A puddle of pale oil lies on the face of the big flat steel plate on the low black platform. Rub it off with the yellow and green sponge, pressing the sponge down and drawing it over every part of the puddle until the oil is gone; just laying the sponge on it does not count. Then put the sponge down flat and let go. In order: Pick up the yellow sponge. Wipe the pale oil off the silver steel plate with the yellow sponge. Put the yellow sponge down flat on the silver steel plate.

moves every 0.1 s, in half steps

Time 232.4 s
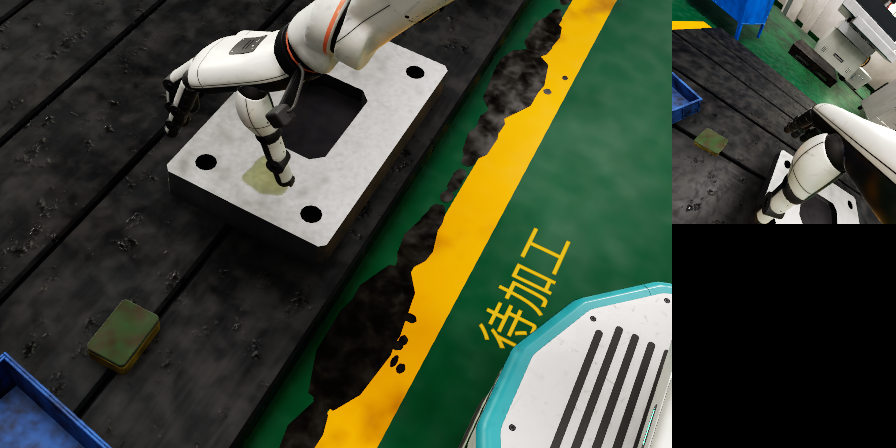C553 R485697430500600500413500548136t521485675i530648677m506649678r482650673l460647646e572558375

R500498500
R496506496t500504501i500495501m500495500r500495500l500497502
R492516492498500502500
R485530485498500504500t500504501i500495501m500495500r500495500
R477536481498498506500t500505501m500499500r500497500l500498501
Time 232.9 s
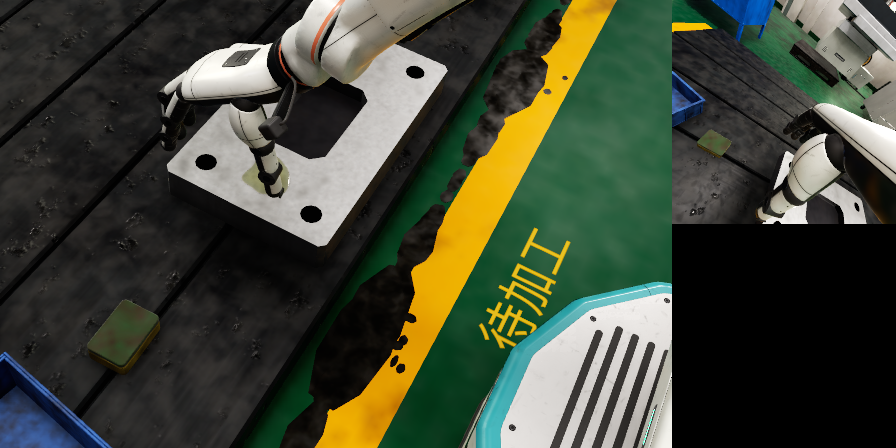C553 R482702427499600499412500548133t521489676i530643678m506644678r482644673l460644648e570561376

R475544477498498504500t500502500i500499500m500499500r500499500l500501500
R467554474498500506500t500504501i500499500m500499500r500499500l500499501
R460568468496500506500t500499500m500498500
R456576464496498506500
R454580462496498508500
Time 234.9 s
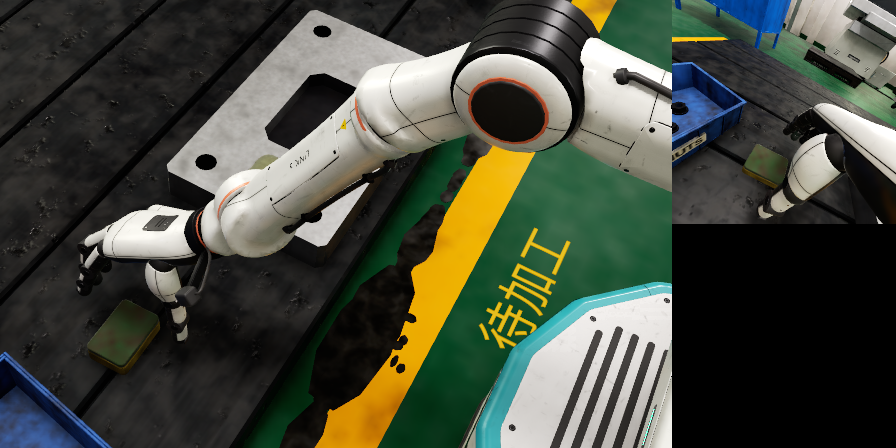C553 R453752403486598488411493546130t521491677i530642678m506642678r482643673l460642648e547608373

hold
hold
R500496502
hold
R500496500
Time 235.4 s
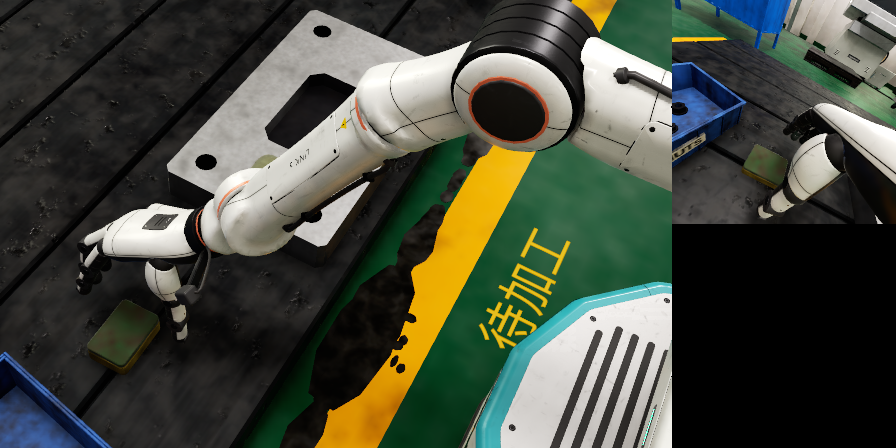C553 R453752403486598488411493546130t521491677i530642678m506642678r482643673l460642648e547608373

hold
hold
R492508494502500498500t500503500i500497500m500496500r500496500
R483520489504500496500t500508500i500491500m500490500r500490500l500496502
R477538485504500494500t500511500i500489500m500488500r500488500l501494503
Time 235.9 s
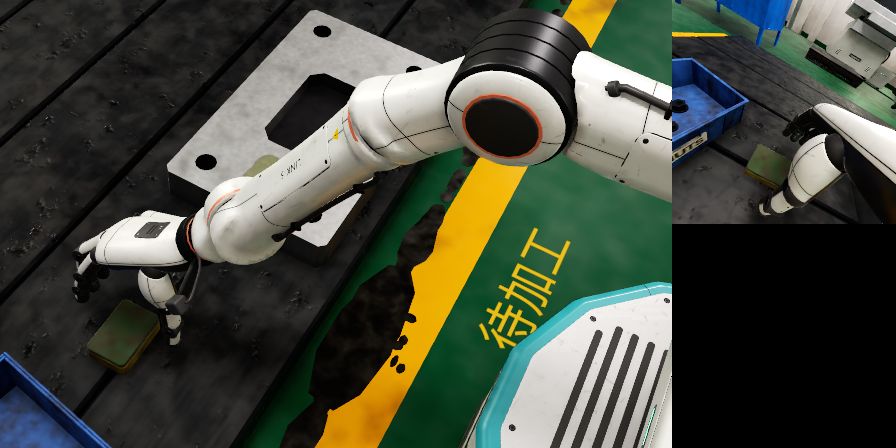C553 R451755402488599489411494546117t521497677i530635679m506635678r482636673l460640650e546611372

R477548485504500494500t500510499i500490499m500488500r500488500l501494503
R485550489504500494500t500510500i500490500m500488500r500488500l501493503
R492542498504500496500t500511500i500489500m500488500r500488500l500490504
R496530502t500512500i500488500m500488500r500488500l500490503
R498522502t500510500i500489500m500488500r500488500l500490502
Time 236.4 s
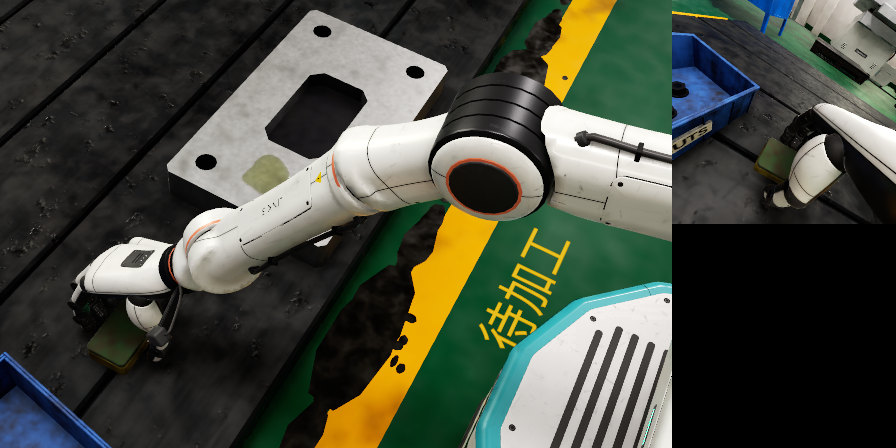C553 R448767399493599492411497546081t521514677i530617678m506616678r482616673l461626655e545625368

R498510504502502502500t500509500i500488500m500488500r500488500l500488500
R500502504t500510500i500488500m500488500r500488500l500489500
Rt500509500i500489500m500495500r500495500l500489500
Rt500510500i500495500m500495500r500496500l500489500
Rt500504499i500497499m500497499r500495500l500489500
